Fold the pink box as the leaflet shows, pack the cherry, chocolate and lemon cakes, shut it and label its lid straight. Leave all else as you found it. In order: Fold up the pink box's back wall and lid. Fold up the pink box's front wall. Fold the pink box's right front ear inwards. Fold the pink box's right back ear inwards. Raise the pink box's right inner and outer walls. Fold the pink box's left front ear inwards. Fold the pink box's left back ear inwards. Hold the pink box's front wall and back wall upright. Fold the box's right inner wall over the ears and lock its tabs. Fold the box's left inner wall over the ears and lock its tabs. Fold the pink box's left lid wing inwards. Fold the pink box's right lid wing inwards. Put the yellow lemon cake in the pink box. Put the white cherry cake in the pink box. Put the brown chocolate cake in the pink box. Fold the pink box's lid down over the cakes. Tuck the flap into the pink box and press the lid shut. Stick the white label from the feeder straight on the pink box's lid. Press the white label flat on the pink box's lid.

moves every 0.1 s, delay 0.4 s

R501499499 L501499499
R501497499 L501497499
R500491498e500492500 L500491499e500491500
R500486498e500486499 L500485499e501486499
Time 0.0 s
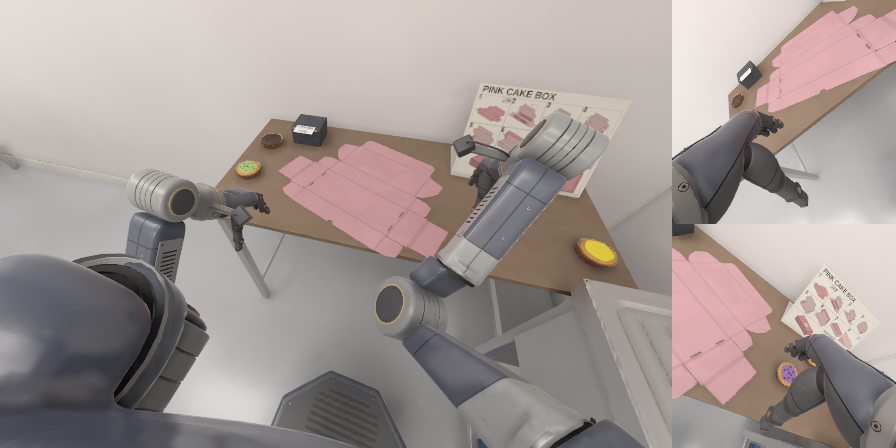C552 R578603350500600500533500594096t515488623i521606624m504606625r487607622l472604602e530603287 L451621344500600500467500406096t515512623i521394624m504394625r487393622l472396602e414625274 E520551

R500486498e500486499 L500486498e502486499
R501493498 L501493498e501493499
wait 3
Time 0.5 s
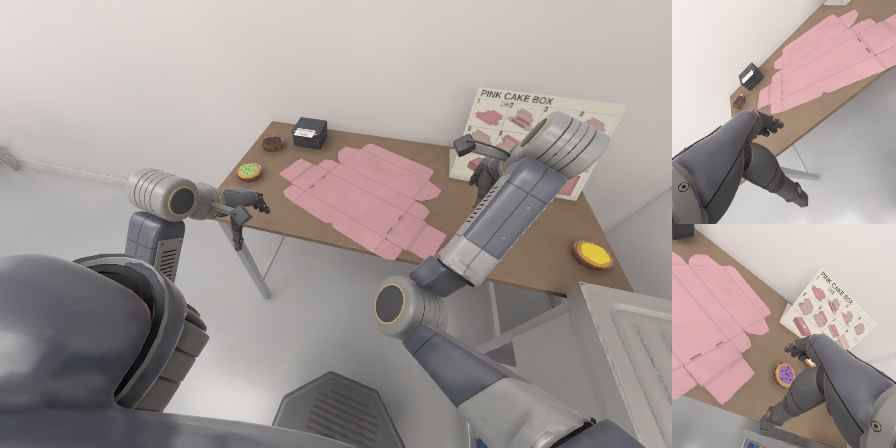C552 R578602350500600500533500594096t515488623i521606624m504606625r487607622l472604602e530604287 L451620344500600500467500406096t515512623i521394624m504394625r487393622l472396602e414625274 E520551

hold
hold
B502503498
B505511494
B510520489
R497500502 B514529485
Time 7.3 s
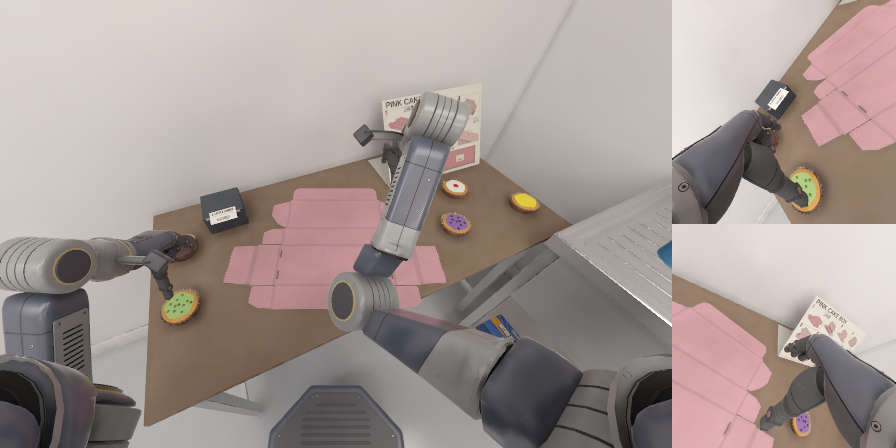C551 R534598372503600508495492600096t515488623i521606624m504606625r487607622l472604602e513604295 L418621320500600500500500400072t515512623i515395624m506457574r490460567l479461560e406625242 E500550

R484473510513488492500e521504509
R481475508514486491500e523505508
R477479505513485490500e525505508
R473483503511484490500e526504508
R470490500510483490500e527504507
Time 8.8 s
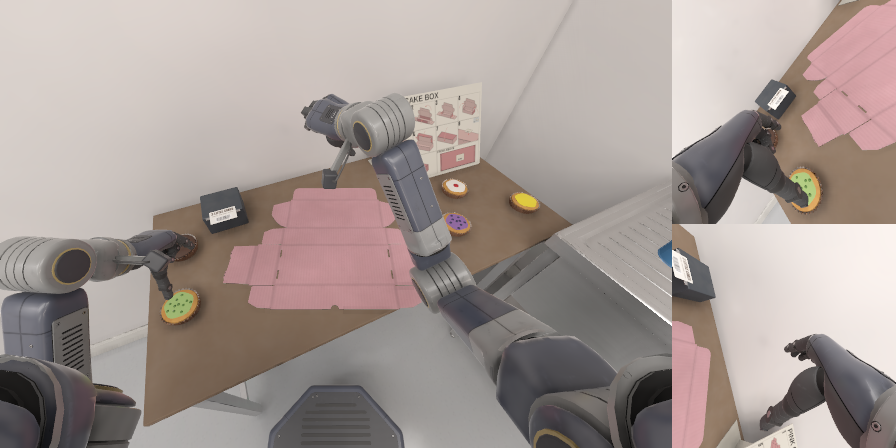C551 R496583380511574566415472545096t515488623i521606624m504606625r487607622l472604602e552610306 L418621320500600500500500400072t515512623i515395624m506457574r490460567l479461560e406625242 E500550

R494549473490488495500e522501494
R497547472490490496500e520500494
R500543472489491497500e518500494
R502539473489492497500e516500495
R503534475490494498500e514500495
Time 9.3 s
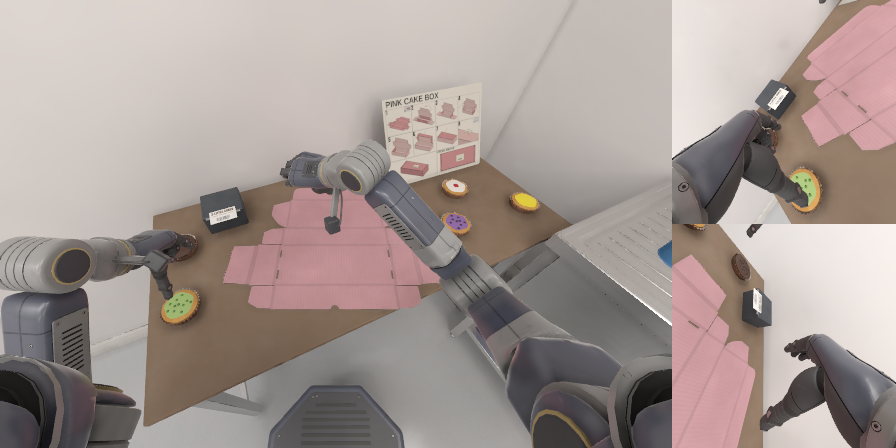C551 R485609367503581558403489520096t515488623i521606624m504606625r487607622l472604602e567611304 L418621320500600500500500400072t515512623i515395624m506457574r490460567l479461560e406625242 E500550

R504529478491495499500e512500495
R504524480492496499500e510500496
R503520483494497499500e507500497
R503514487496498499500e505500498
R503508492497499500500e503499499
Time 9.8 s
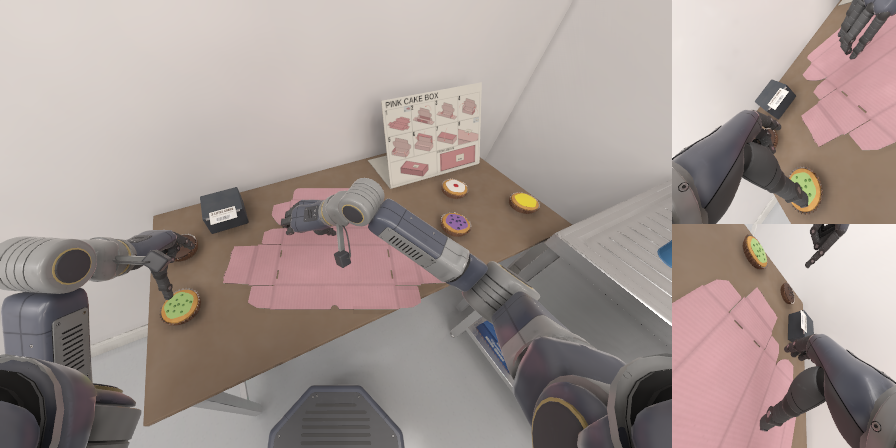C551 R484633352500591541400498505096t515488623i521606624m504606625r487607622l472604602e576611301 L417621320500600500501500400072t515512623i515395624m506457574r490460567l479461560e406625242 E500550

R501503496
R501501498
R501500499
hold
hold
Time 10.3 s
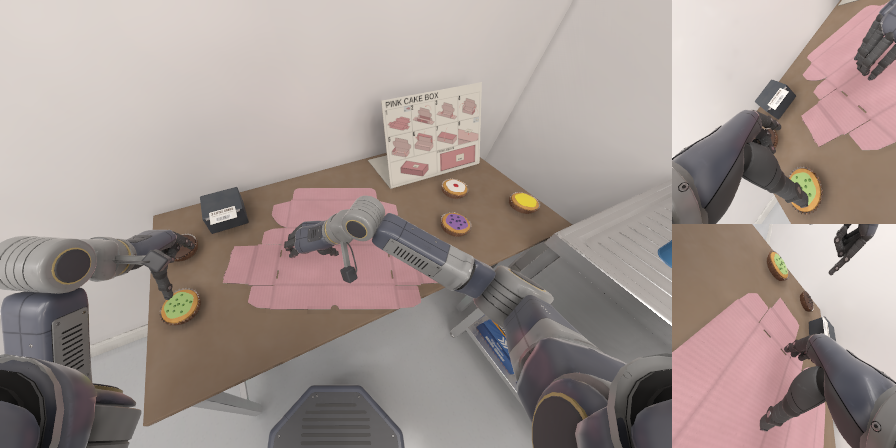C551 R486643344500595531400500499096t515488623i521606624m504606625r487607622l472604602e580611299 L417621320500600500500500400072t515512623i515395624m506457574r490460567l479461560e406625242 E500550

hold
hold
R501498498
hold
R501499499
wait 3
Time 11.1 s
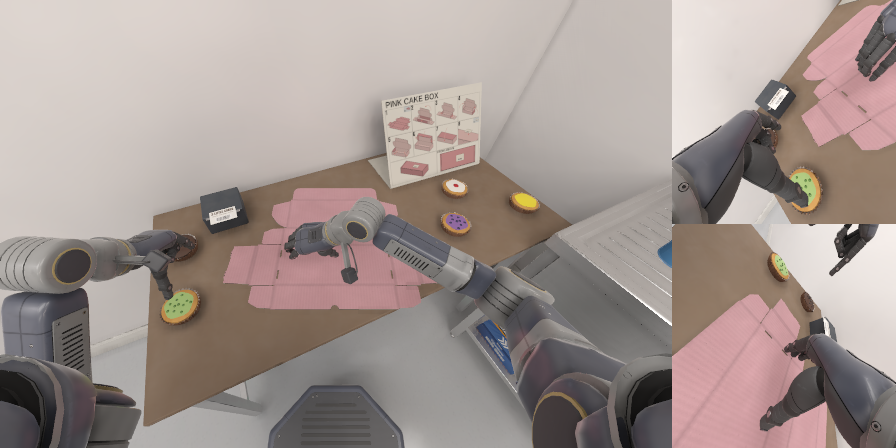C551 R486644343500595531400500499096t515488623i521606624m504606625r487607622l472604602e581611299 L417621320500600500501500400072t515512623i515395624m506457574r490460567l479461560e406625242 E500550

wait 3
R501501499 L508504515t500494502i500512502
R501502499499500500500 L515509531499500500500t500488501i500517498
R501503500 L518510537i500516496
R501503500 L517510538499500500500t500489499i500512487
R501503498 L517510537499500500500t500491495i501512485
R501503498 L517510536t500489489i501509488e495490530
R501503499 L517510536500500500500t501488483i501503494e497489530
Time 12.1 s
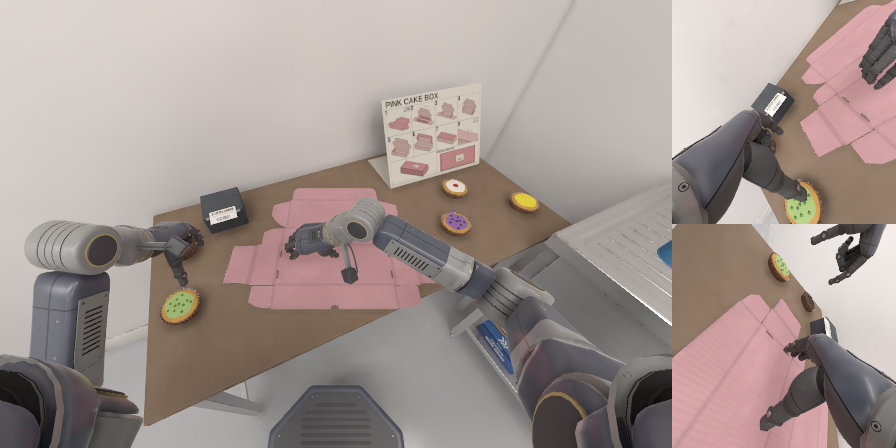C551 R486644343500595530400500499096t515488623i521606624m504606625r487607622l472604602e581611299 L421624329500600498500498400056t515504625i515409624m506457574r490460567l479461560e404624247 E500550

R501503499 L517510536499500500500t500490487i500501499e501489532
R500504499 L517510536t500494499i501506498m500500499r500500498l500500499e504489532
R500504499 L517510536500500500500t499501500i500501500m500500499r500500499l500499500
R500503499 L517509536500499500500t500497498i500503499
R501502499 L517509537500499500500t501491494i501506498m500500497r500499498l500499498
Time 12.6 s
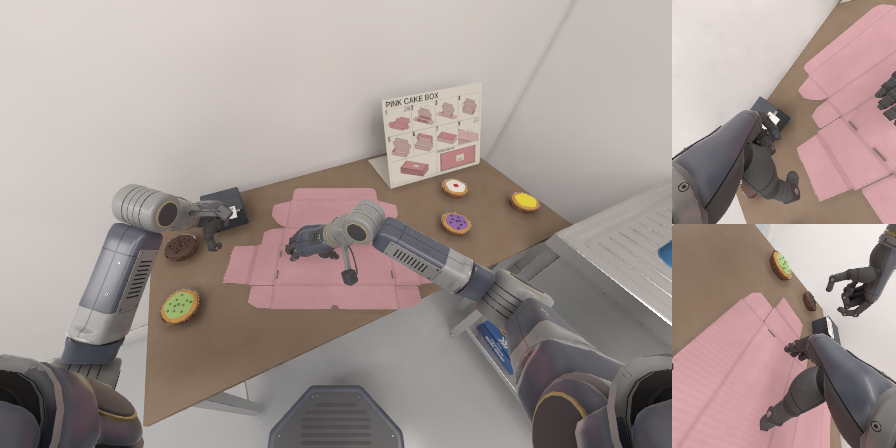C551 R486646343500595530400500499096t515488623i521606624m504606625r487607622l472604602e581612298 L431630350500600495500495400031t516486611i516423608m506457574r490460567l479461560e402619264 E500550

R501503499 L517510537499500500500t500500499i500499501m500500501r500500501l500501500
R501503499 L517510536t500502499i499496501r500500501
R501503499 L517510536500500500500l500500501e514484530
R501503499 L516510536500500500500l501500501
R500503499 L516509537500500500500
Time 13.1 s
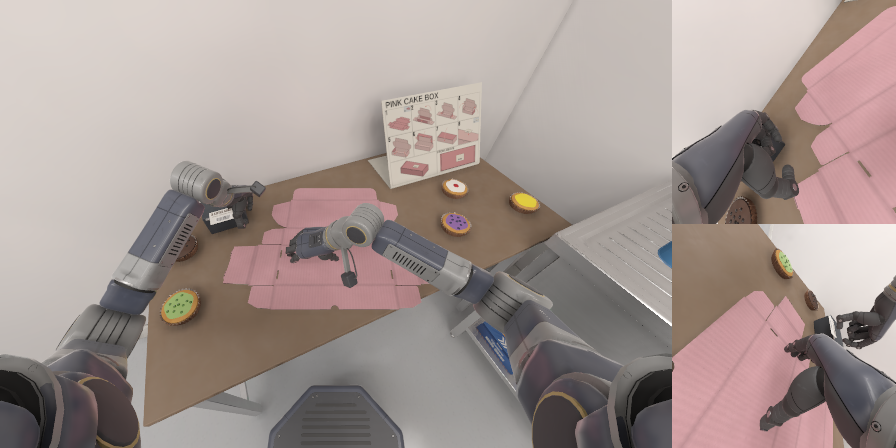C551 R486649343500595530400500499096t515488623i521606624m504606625r487607622l472604602e580613297 L440636371500600493501493400020t516478606i517430606m506456572r490460565l478460558e405613282 E500550

R500503499 L516510537499500500500
R501503499 L516513535
R501503499 L514517532
R500503499 L509526521
R500502498 L504533509500499500500
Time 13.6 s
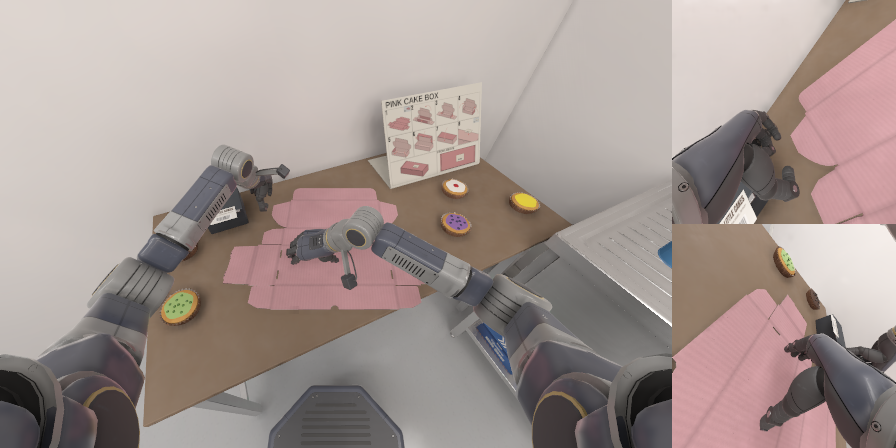C551 R486651343500595530400500499096t515488623i521606624m504606625r487607622l472604602e580614296 L449642392500600491500491400027t516482606i516424607m506457574r490460566l479461560e414604299 E500550

R500501498 L500523502
L500507499501500500500
hold
hold
hold
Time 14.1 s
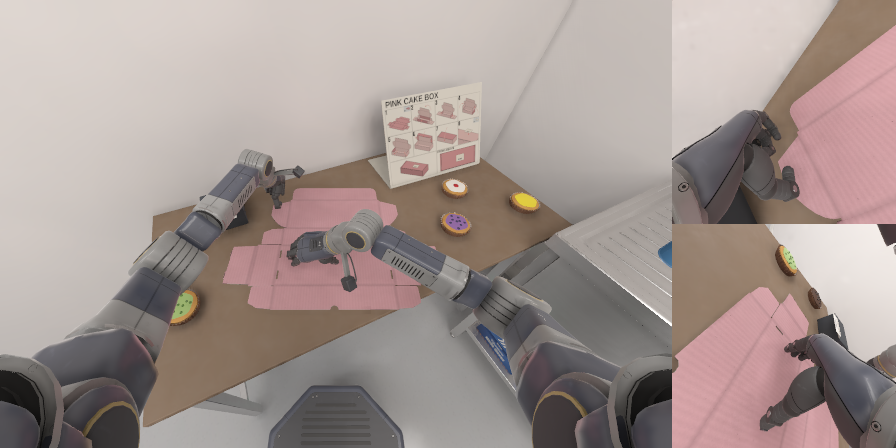C551 R486653343500595530400500499096t515488623i521606624m504606625r487607622l472604602e580615295 L454656404500599489501489401027t516482606i516424607m506457574r490460566l479461560e428599309 E500550

hold
L500499498
hold
L500498498
hold
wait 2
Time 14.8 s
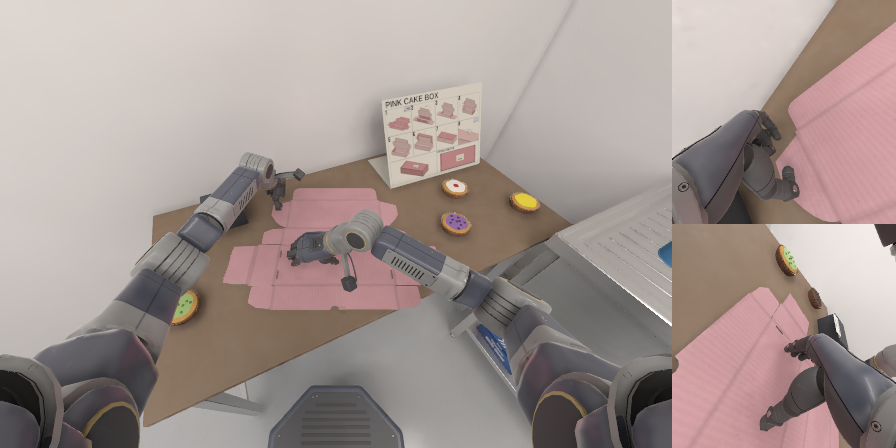C551 R486653343500595530400500499096t515488623i521606624m504606625r487607622l472604602e580615295 L454656404500599490501490401027t516482606i516424607m506457574r490460566l479461560e429600308 E500550

R499510500 L500507497
R499520500 L499515496
R499521499 L499515496
R500517499 L500509498
R501514499 L501505499
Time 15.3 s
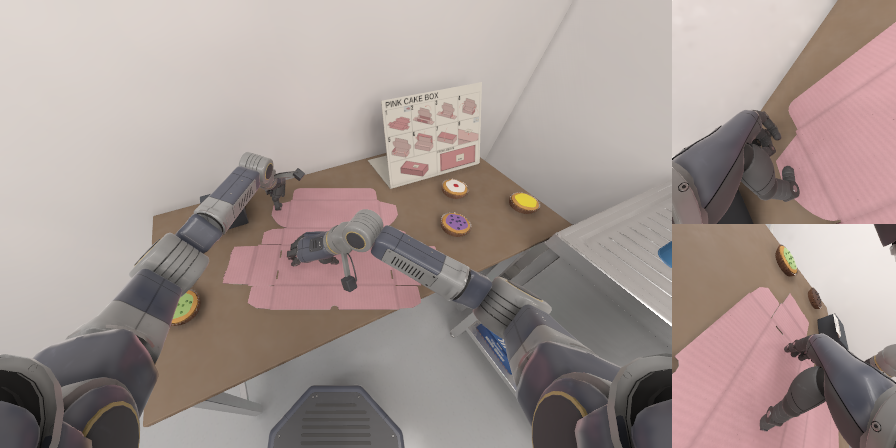C551 R486653343499595530400500499096t515488623i521606624m504606625r487607622l472604602e580615295 L454656404500599490501490401027t516482606i516424607m506457574r490460566l479461560e429600308 E500550

L500503499
R502513501499500497500t503501501i503500500
L499501499
Rt504502501i504499501 L500501496
Rt504502501 L500501493e492502496
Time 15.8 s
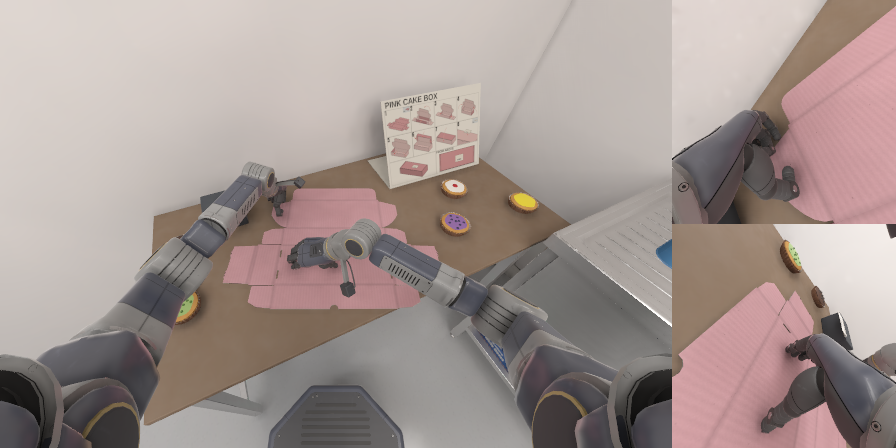C550 R485659344498595531400498500096t513487622i519606624m503606625r487607622l472604602e579618294 L454662404500599490501490401027t516482606i516424607m506457574r490460566l479461560e430602309 E500550

R501513500t504502501 L499501493i500503500e492502496
Rt505503501 L499502493
Ri504499500 L499502494i501508499
Li501510499
Rt505504502i505499501 Li502512498
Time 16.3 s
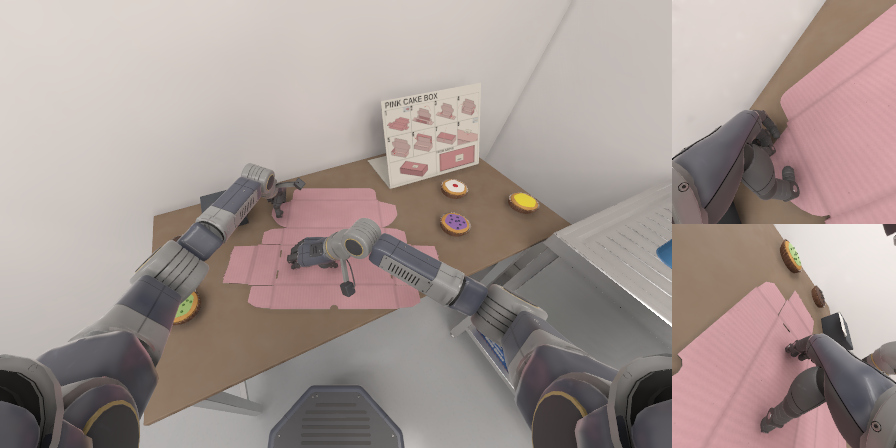C550 R485659344498595531400498500096t514487622i520606624m504607625r487607622l472604602e579618293 L454662402500600491500491400029t516482606i515419608m506457574r490460566l479461560e428603307 E500550

Rt505505502 Li502513498
L499500496i502514498
Rt505505502 L499498496i502515497
L500497497i502515496
Rt504506502 L501497497i502515496
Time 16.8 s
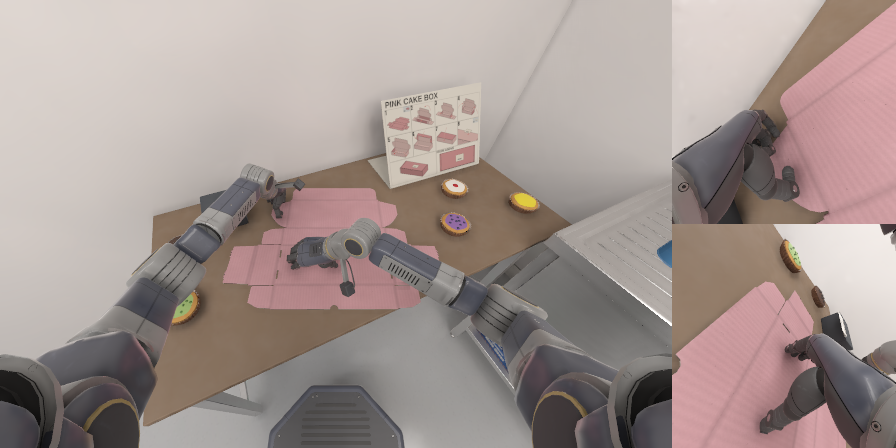C551 R485658344498595531400498499096t514486622i521606624m504606625r487607622l472604602e579617293 L454662401500600491500491400030t516482606i515417608m506457574r490460566l479461560e426604306 E500550

L501497496i503515495
Ri502496501 L501496496i503516495
L501494496498501500500
Rt503507502i501495502 L502493496i503516494
L502496496i503516494
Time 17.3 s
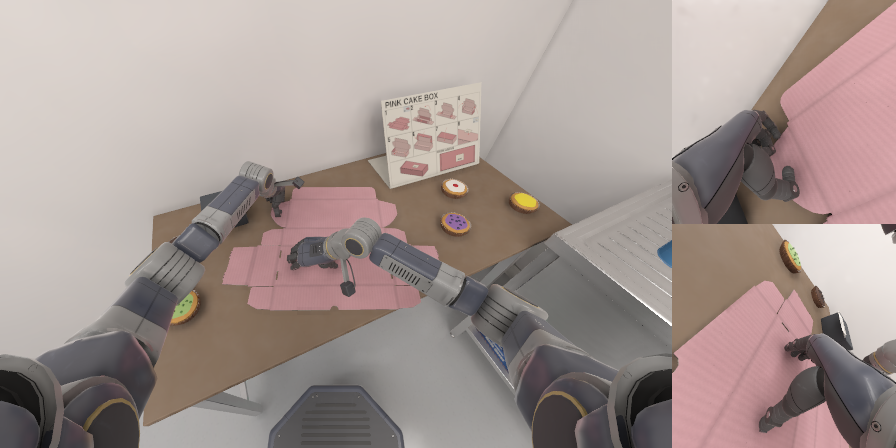C551 R485658344498595531400498499096t515486623i522607624m504606625r487607622l472604602e579617293 L454660401500600490501490400029t516482606i515420609m506457574r490460566l479461560e426603306 E500550

Li503516494
Rt503508503i501494502
Rt503509503 Li503516494
Ri501494502 L502501495
Rt503509503 L501496493499500500500
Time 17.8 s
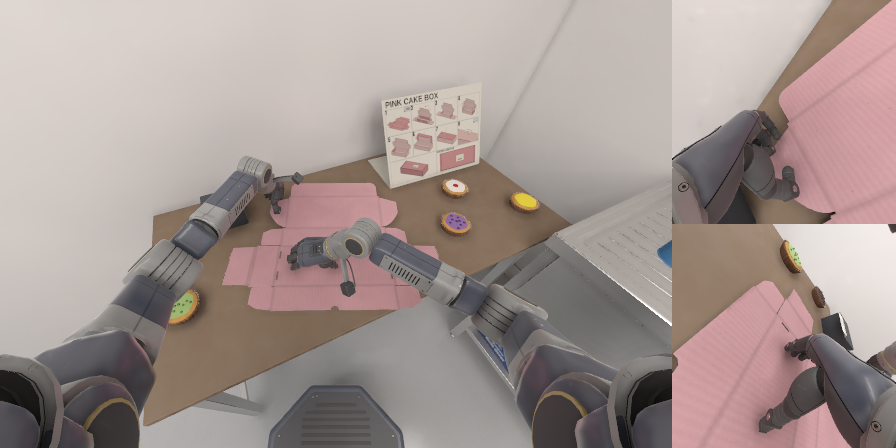C551 R485658343498595531400498499096t515486622i522607624m504606625r487607622l472604602e579617293 L453657401500599489501489401028t516482606i516423608m506457574r490460566l479461560e426602307 E500550

Rt503509503i500493502 L500491491498500500500
L500487490498503500500i503516495
Rt503510503 L500485491498506499500i503516495
Ri500492503 L500485490497507499500
Rt503510503i500491503 L500484489497508500500i503516495
L499482487496509500500
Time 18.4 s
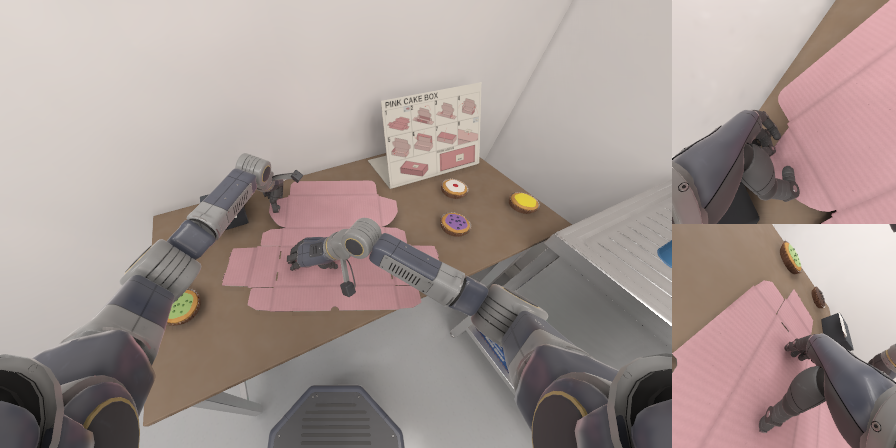C551 R485658343498595531400498499096t516487623i522608623m504606625r487607622l472604602e579617293 L453654400500599489501489401027t516482606i516423607m506457574r490460566l479461560e424602307 E500550

Rt503511503i500491503 L499481485495509499500
Ri499490503 L499481483495510499500i502514496
L499481481495511499500i502510498e489492499
Ri500490503 L497477484496511499500i498491504
Rt503512503i500489503 L497478483495511500500i498486504
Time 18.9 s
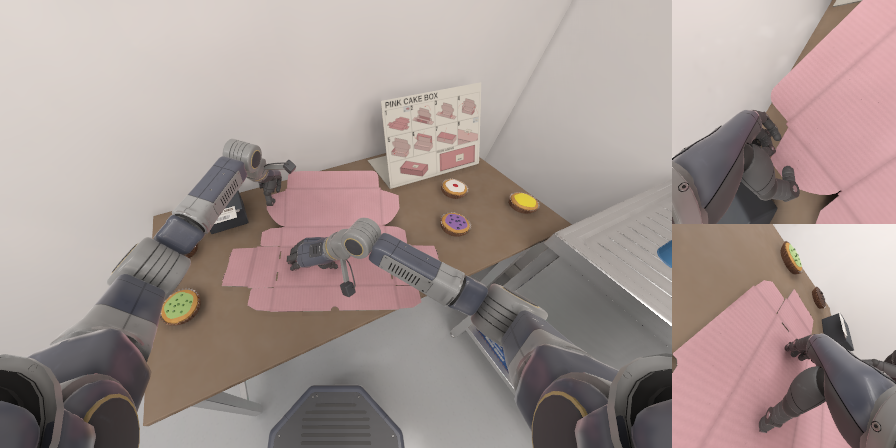C551 R485658343498595531400498499096t516486623i522608624m504606625r487607622l472604602e579617293 L452643397499599486489486402026t516482606i517426606m506457574r490460566l479461560e421599306 E500550

L498478479495510500500i498488503
L499478474494509500500i499494501
Rt504513504i500488503 L498481471496506499500
L499484469498503498500
Rt504514504i501487504 L499487466499501497500
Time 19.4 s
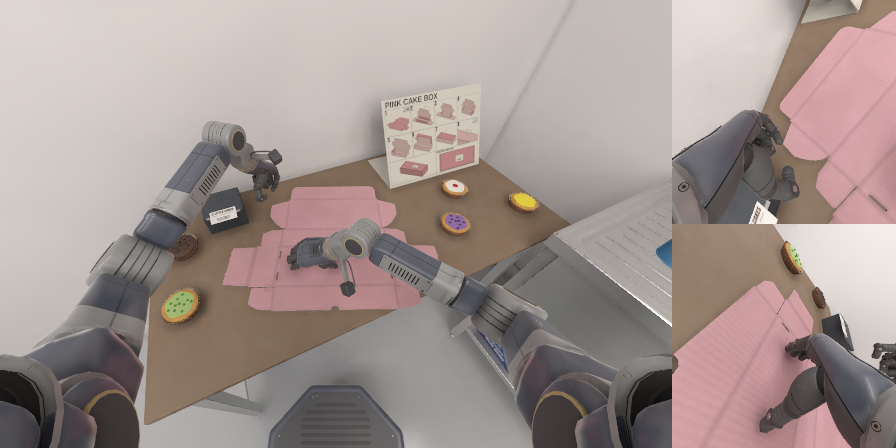C550 R485659344498595531400498499096t515486622i521607624m504606625r487607622l472604602e579617294 L451631388496598479470479407024t516482606i517430606m506457574r490460566l479461560e415596306 E500550

Ri501485504 L500490465500500497500e485512481
Ri500484504 L500494465501500497500
Ri500484504 L500497464501500497500
L500499464500499497500
Rt504514504 L500502464500499497500
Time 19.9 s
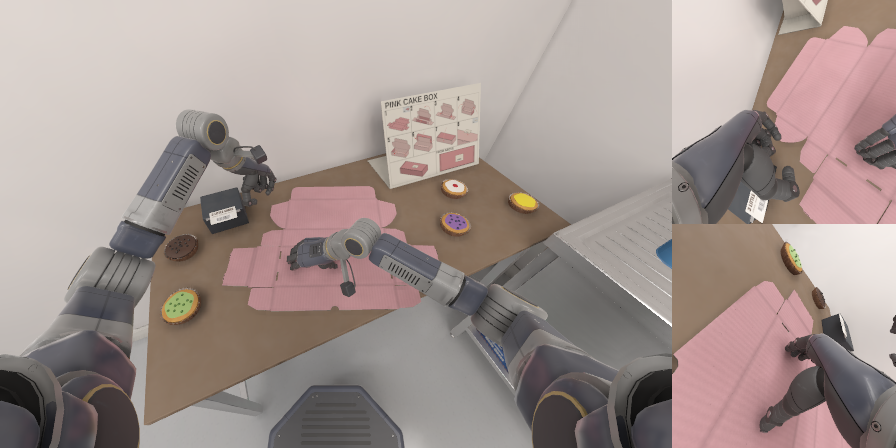C550 R485659344498595531400498499096t515487623i521608623m504606625r487607622l472604602e579618294 L451621371496597475460475412027t516482606i516425607m506457574r490460566l479461560e408598300 E500550

L501507463501500497500
Rt504515504 L501508467501500497500e497519473
L500501497499500500500
L499494531498500502500
L500495547498501503500
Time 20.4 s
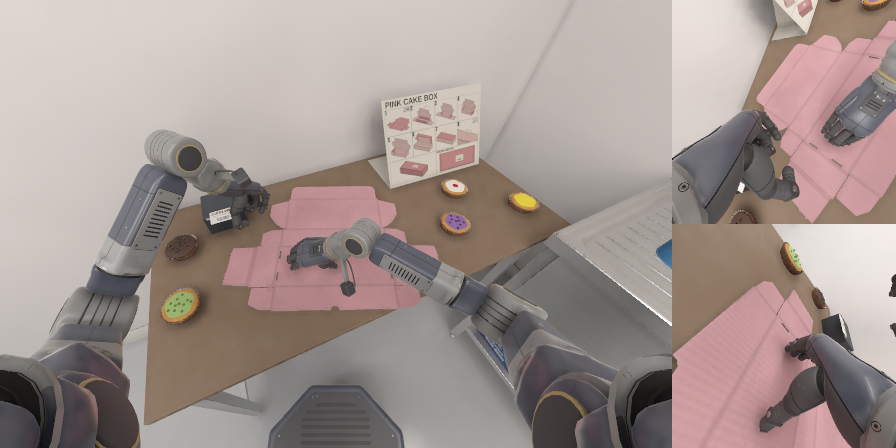C550 R485658344497595531400498499096t515487623i521607624m504606625r487607622l472604602e579617294 L451619351502597477460480411027t516482606i516425607m506457574r490460566l479461560e403608287 E500550

L500499548498501504500
Ri501484504 L500503547498500504500
L499507546498500504500e513476528
Rt504515504 L499510546499500503500e515478525
L499513546500500503500e519481524
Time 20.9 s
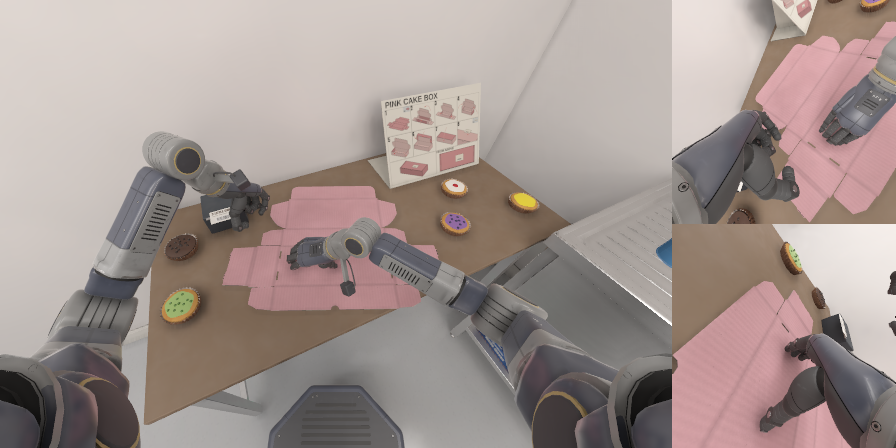C550 R485658344498595531400498499096t515487623i521607624m504606625r487607622l472604602e579617294 L451619354501597476460479411027t516482606i516425607m506457574r490460566l479461560e404606290 E500550

L500511546502499502500e521482523
Rt504516504 L500507547503497501500
L499505547504496500500
L499505544504496500500
L500504528
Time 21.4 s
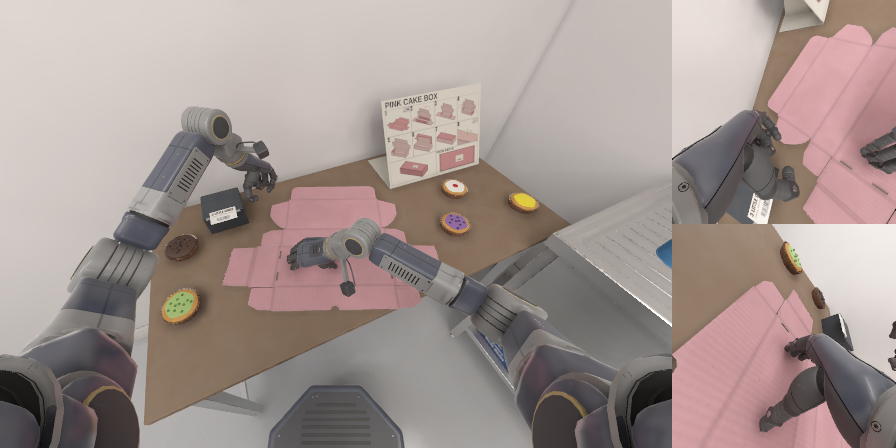C550 R485658344498595531400498499096t515487623i521607624m504606625r487607622l472604602e579617294 L451623379495596472461472412027t516482606i516425607m506457574r490460566l479461560e412594305 E500550

Ri500484504
hold
Rt504516504
hold
hold
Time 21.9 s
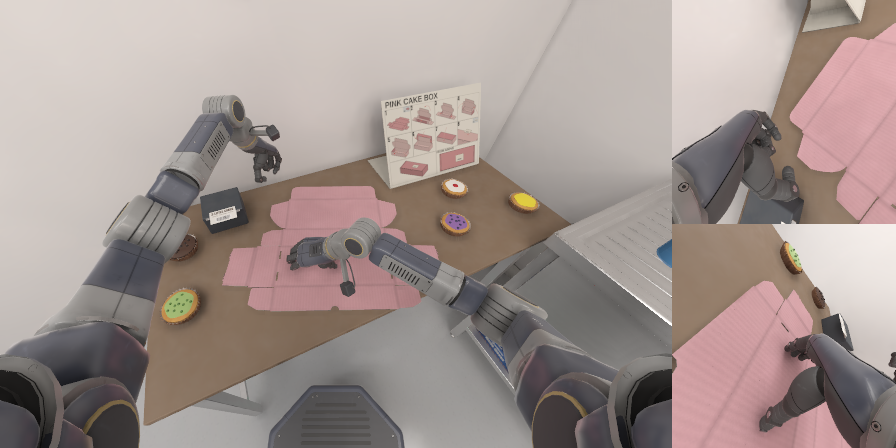C550 R485658343498595531400498499096t515487623i522607624m504606625r487607622l472604602e579617294 L451626401496597476466476409027t516482606i516425607m506457574r490460566l479461560e426583316 E500550

L499501501
Rt504517504 L499502502
Ri500484504
hold
hold
Lt502499501i500498501
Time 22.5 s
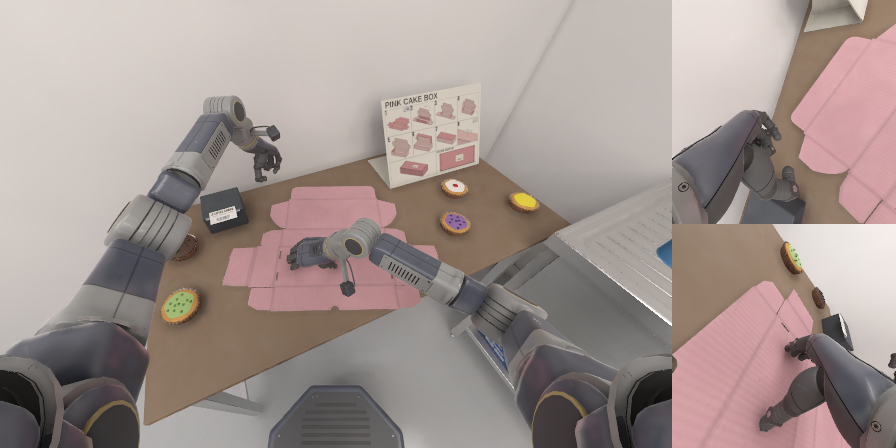C550 R485658344498595531400498499096t515487623i521607624m504606625r487607622l472604602e579617294 L451626401496597477466477409027t516482606i516425607m506457574r490460566l479461560e426583316 E500550

Lt521489504i499485506m499500511r500501503
Lt543469499i501460506m498479540r499497524l500501509
Lt549450486i505448498m497430548r495463552l494485536
Lt532438471i510450484m499397519r492410538l485447542
Lt501441467i509470483m500415491r494404509l478421518
Lt489460475i506488490l485435494
Lt490482487i502498499m501490492r500482490l492466483
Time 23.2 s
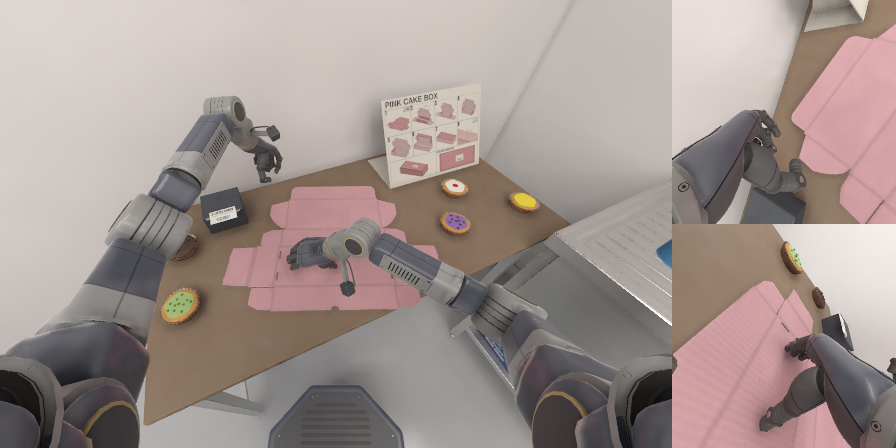C550 R485658344498595531400498499096t515487623i521607624m504606625r487607622l472604602e579617294 L451626402496597477466477409025t537472611i515408614m505456590r490461573l479462562e426583316 E500550

Rt504518504 Lt495502503i496517515m500513509l499490491
Lt493520514i491548528m499558518r501531515l501511507
Lt483534515i492578526m500595491r505578503l510550514
Lt471543505i496577510m502585458r506588469l517576489
Lt471538495i500550499m505546451r505562447l516563463
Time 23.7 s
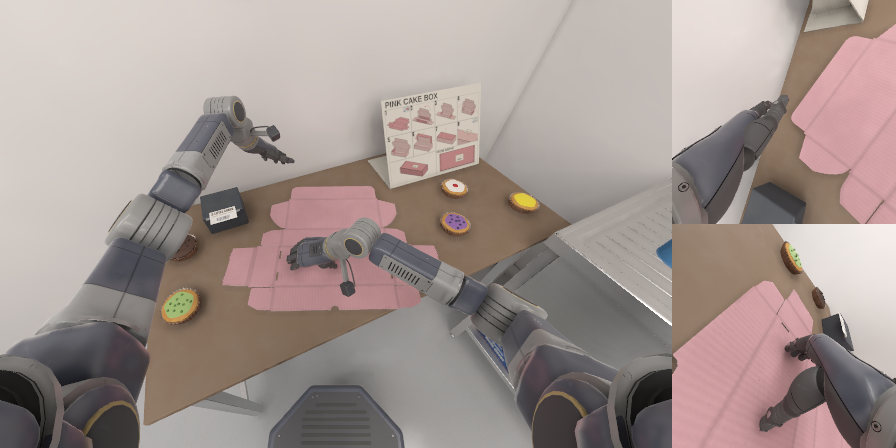C550 R485658344498595531400498499096t515487623i521607623m504606625r487607622l472604602e579617294 L451626402496597477466477409028t561398573i526358599m504352607r483363604l459384591e426583316 E500550

Lt479526495i501521496m503509474l513530459
Lt488514495i500504499m500502493
Lm500500497l501500493
L500505502502498500500t497501497l500500497
L501514505508494500500t499500498r500500499
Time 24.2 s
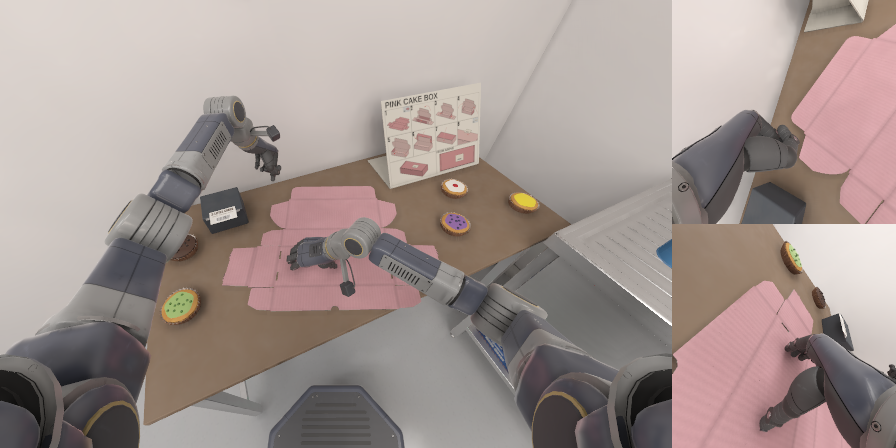C550 R485658344498595531400498499096t515487623i521607623m504606625r487607622l472604602e579617294 L451626402496597477466477409000t534441586i517448626m506455584r489457584l473457583e426583316 E500550

L502521508512491499500t499500499
L502523509514490498500
L503524509514490498500
Rt504517504 L503524508514490499500e494524485
L503524509514490499500e496521486
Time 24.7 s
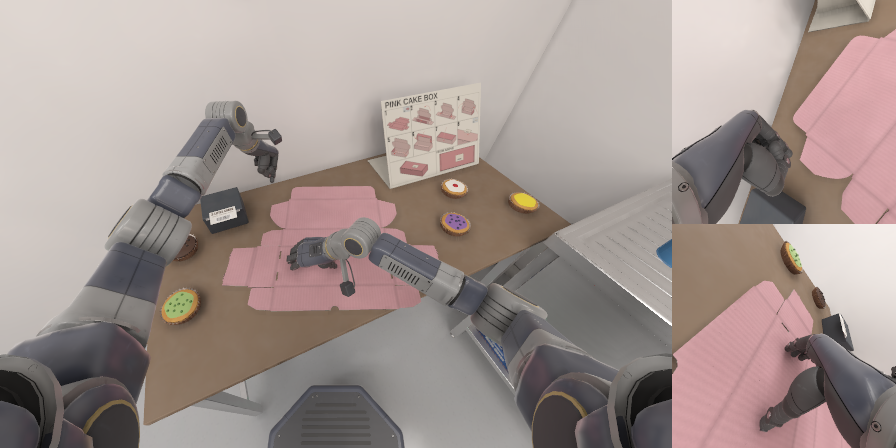C550 R485658344498595531400498499096t515487623i521607623m504606625r487607622l472604602e579617294 L451629403496598482470482406000t522455581i517452625m506456575r490460567l478461560e424586315 E500550

Rt504516504 L503524509514490499500
L503525507513490499500
L503526505511492499500
L503526502508494499500
L501524498505497499500
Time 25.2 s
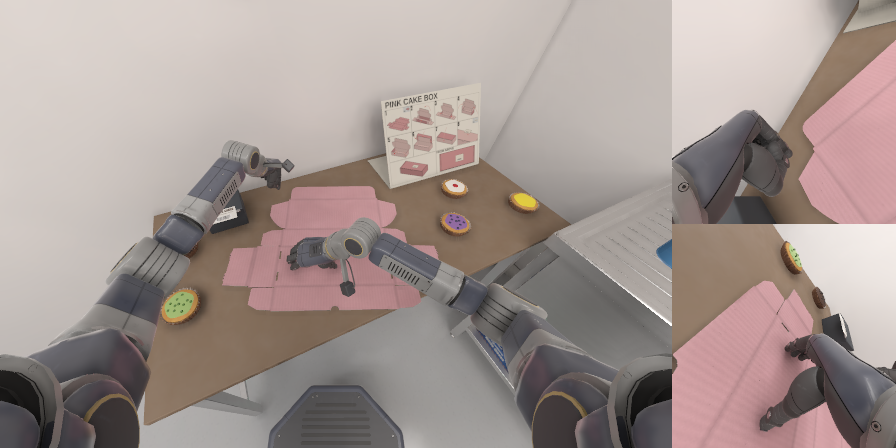C550 R485658344498595531400498499096t515488623i521607624m504606625r487607622l472604602e579617294 L453642409500600508489508401000t521455580i517452625m506456575r490460566l478461560e421601306 E500550

L500518496
L499509498
L499503500
hold
hold
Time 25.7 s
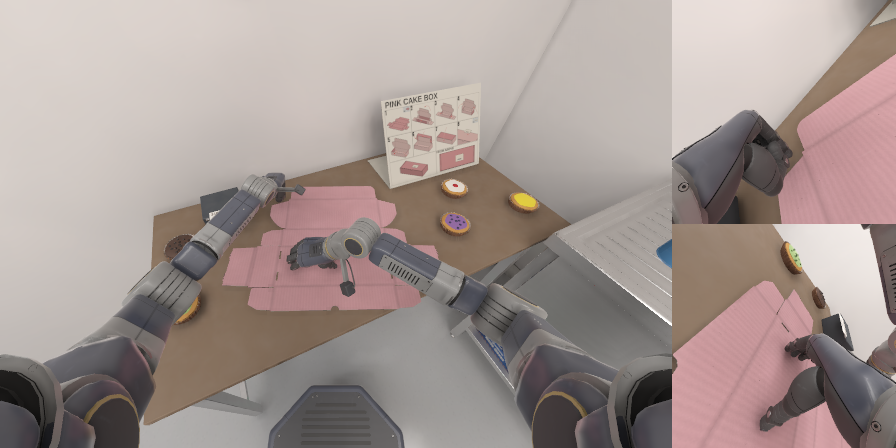C550 R485658344498595531400498499096t515488623i521607624m504606625r487607622l472604602e579617294 L454655411500597526502526403000t521455580i517452625m506456575r490460566l478461560e424611300 E500550

L499503500
L498505500
L499504497
L500501495
L499500496
Rt505515504 L499501498499500500500
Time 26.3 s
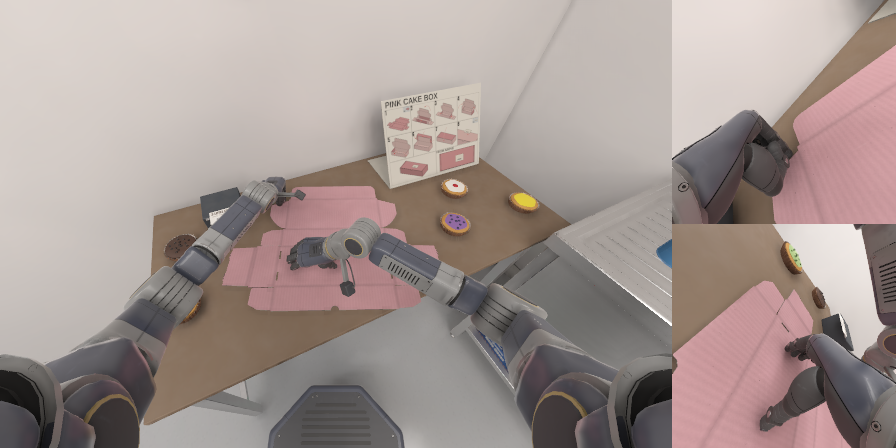C550 R485658344498595531400498499096t515488623i521607624m504606625r487607622l472604602e579617294 L454658411500596526502526404000t521455580i517452625m506456575r490460566l478461560e424612299 E500550

L499501500494500500500i500502499
L500500501488500500500i501503499
L500499502486500500500
L500498502486500500500i500501500
L499497502487500500500i500502499
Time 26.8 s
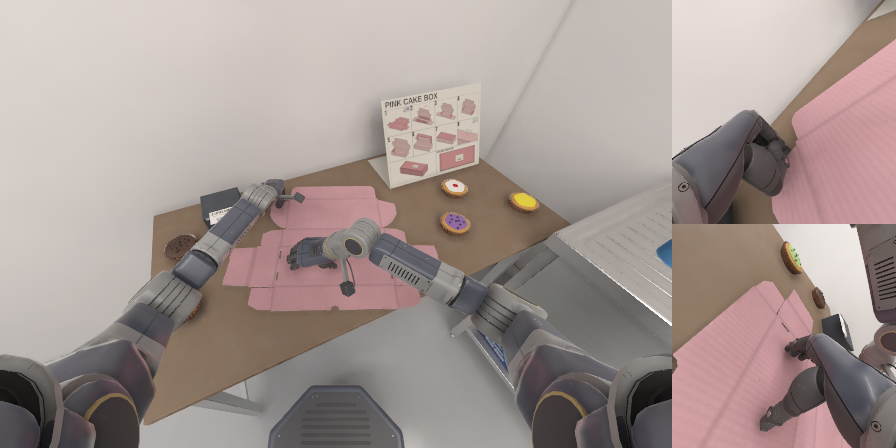C550 R485658344498595531400498499096t515488623i521607624m504606625r487607622l472604602e579617294 L454659409500597526502526403000t521455580i517450625m506456575r490460566l478461560e424613298 E500550

L499496502489500500500i500504499
L499494501490500500500
L500493501491500500500i501506498
L500492500493500500500i501505498
L500491499495500500500i501506498
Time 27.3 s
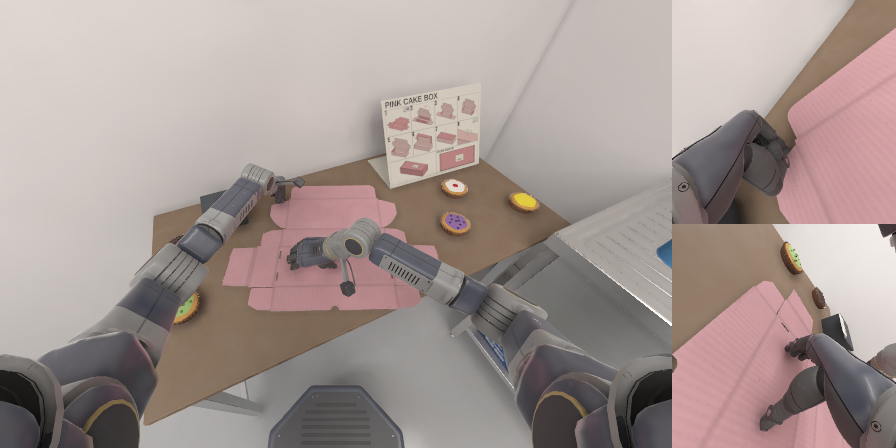C550 R485658344498595531400498499096t515488623i521607624m504606625r487607622l472604602e579617294 L454658409500600502502502400000t521455580i517449626m506456575r490460566l478461560e428603308 E500550

L500489498496500500500i501504499
L500488497497500500500
L500488497498500500500i501507498
L500487496498500499500
L499486496498500499500
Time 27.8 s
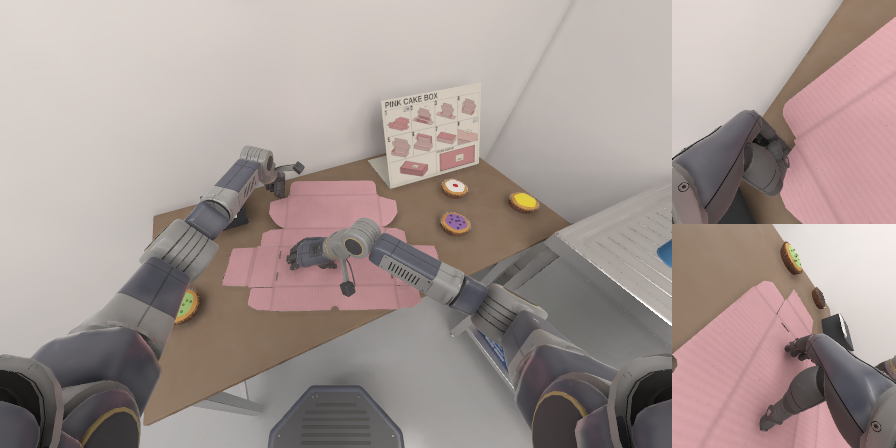C550 R485658343498595531400498499096t515488623i521607624m504606625r487607622l472604602e579617294 L454654408500599487502487401000t521455580i517451625m506456575r490460566l478461560e433595314 E500550

L499486495497501499500i501507497e495493501
L499485493497501498500e492494501
Rt504514503 L499486493498502497500i501507497e491496500
L500491496i501507498e495498499
Li501506498
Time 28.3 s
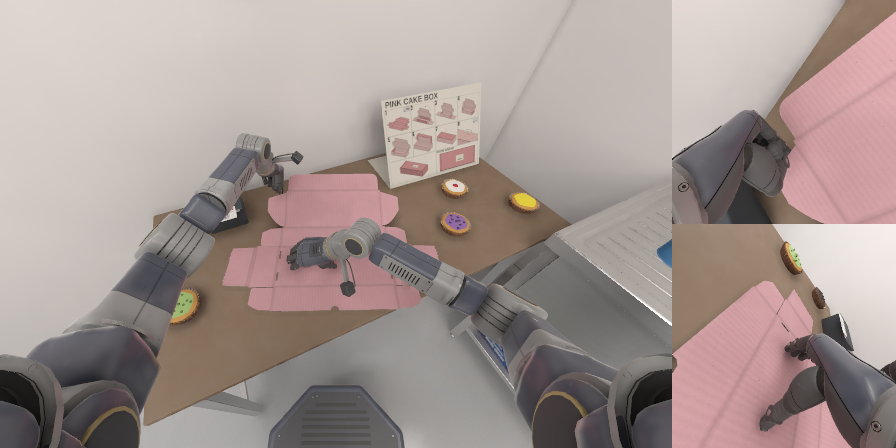C550 R485658343498595531400498499096t515488623i521607624m504606625r487607622l472604602e579617294 L454646407501598483502483402000t521455580i517451625m506456575r490460566l478461560e432592314 E500550

Li501507498
Li501506498
hold
hold
Rt504515504 Li501504498
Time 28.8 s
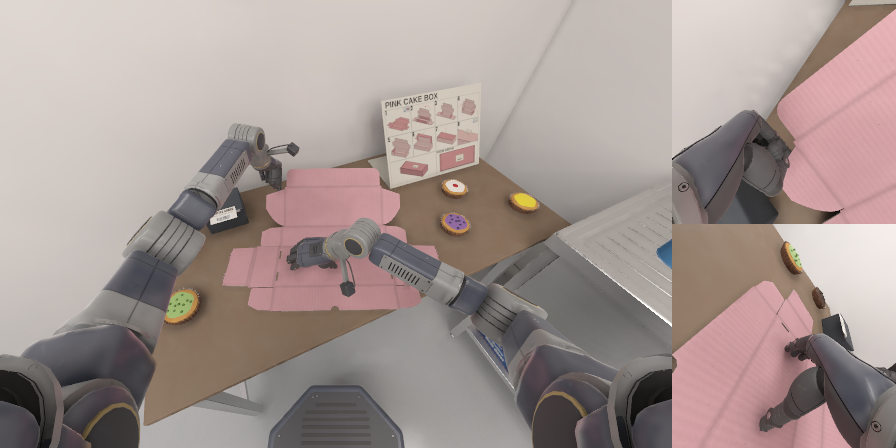C550 R485658343498595531400498499096t515487623i521607624m504606625r487607622l472604602e579617294 L454641404503598480499480402000t521455580i517453624m506456575r490460566l478461560e429591314 E500550

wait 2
L500501499
L500499498499500499500i500504498
L499492494498501498500
L499485490498502497500
L499481487498503496500
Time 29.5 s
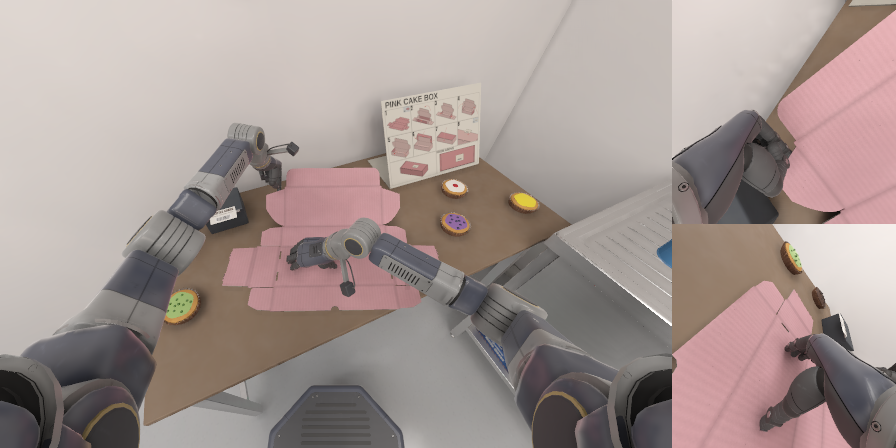C550 R485658343498595531400498499096t515488623i521607624m504606625r487607622l472604602e579617294 L454641404503598480499480402000t521456580i518454624m506456575r490460566l478461560e429590314 E500550

L499481485497503495500
L498481483497503495500
L498480480497503495500
L498479475498504494500
L498480471499504494500
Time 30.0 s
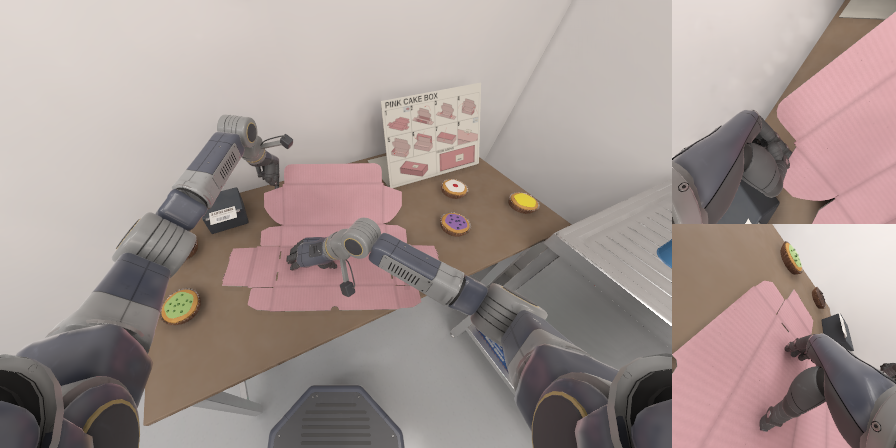C550 R485658343498595531400498499096t515488623i521607624m504606625r487607622l472604602e579617294 L454633400508597476494477403000t521456580i518454624m506456575r490460566l478461560e426591313 E500550

L498482468499505495500i500503499
L499485466499506497500e483509486
L501488465499506498500i500501500
L501491465500506498500i499500500
L500494464501506498500i500499500
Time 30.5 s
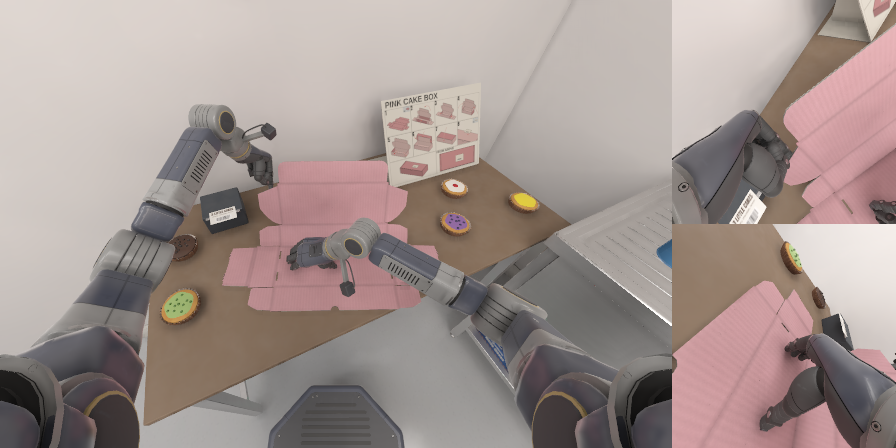C550 R485658343498595531400498499096t515488623i521607624m504606625r487607622l472604602e579617294 L454622386516595473485475404000t521456580i518455623m506456575r490460566l478461560e417594308 E500550

L500497463501506498500
L500501463502506498500
Rt505515504 L500505464503506498500i499499500e492520474
L500508464502506498500
L501509469501505498500
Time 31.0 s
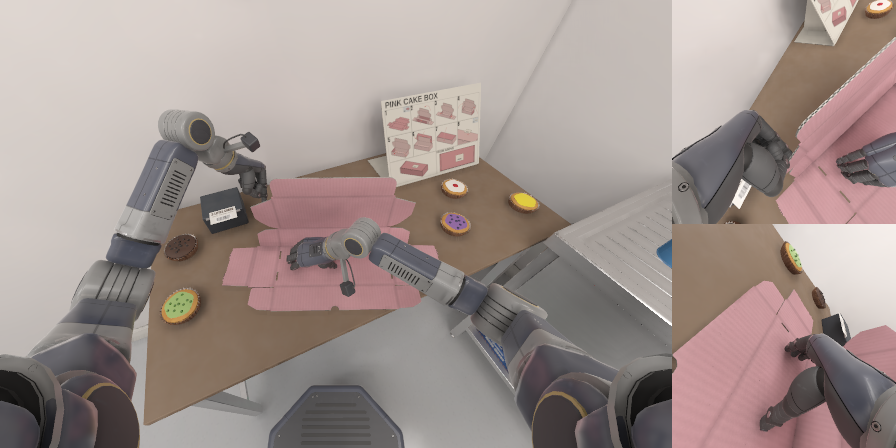C550 R485658344498595531400498499096t515488623i521607624m504606625r487607622l472604602e579617294 L454616366516595473474478406000t521456580i517453624m506456575r490460566l478461560e409602298 E500550

L501506483500503498500
L500501499i499498501
L500497513498499501500i499498501
L500494524498496502500
L499494532498495502500
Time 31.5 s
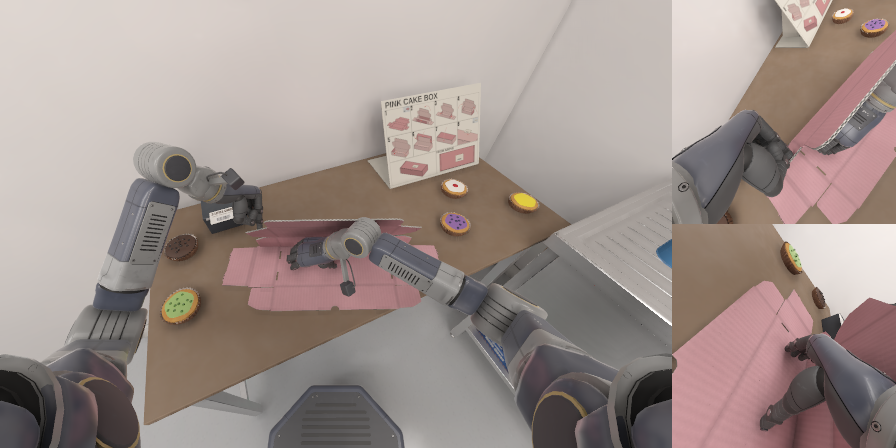C550 R485658344498595531400498499096t515488623i521607624m504606625r487607622l472604602e579617294 L454619348517596476464483408000t521456580i517453624m506456575r490460566l478461560e406613285 E500550

Rt505514503 L499495530498495502500
L500497517
Rt505514503 L500500505500499500500i500501500
hold
Li500502499
